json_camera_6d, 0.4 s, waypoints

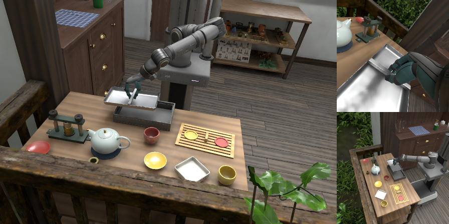R -164 -72 1154, -13 90 42, -98 -17 8, 7, tips 12 27 104, 18 47 106, 3 48 105. Base. Camera 768, 9 -79 -61
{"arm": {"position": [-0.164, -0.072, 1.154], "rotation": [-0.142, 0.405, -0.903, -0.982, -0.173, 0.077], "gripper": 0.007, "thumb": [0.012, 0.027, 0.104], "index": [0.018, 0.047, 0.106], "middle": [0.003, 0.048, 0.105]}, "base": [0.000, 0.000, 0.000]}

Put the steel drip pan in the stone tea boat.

{"arm": {"position": [-0.103, -0.055, 1.164], "rotation": [-0.129, 0.415, -0.901, -0.984, -0.165, 0.064], "gripper": 0.000, "thumb": [0.015, 0.043, 0.099], "index": [0.017, 0.035, 0.101], "middle": [0.004, 0.043, 0.103]}, "base": [0.000, 0.000, 0.000]}
